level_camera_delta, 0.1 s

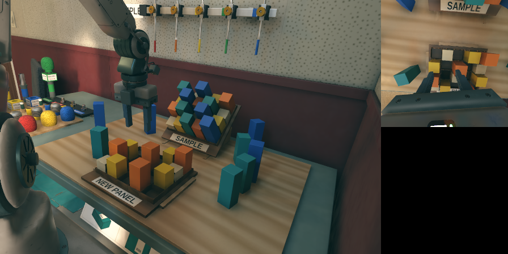R -135 261 628, 3 100 7, 91 0 -41, 54. Base. Camera 408, 3 38 92, 100 -7 0

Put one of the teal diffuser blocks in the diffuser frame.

R446501517496493502500 B500500500
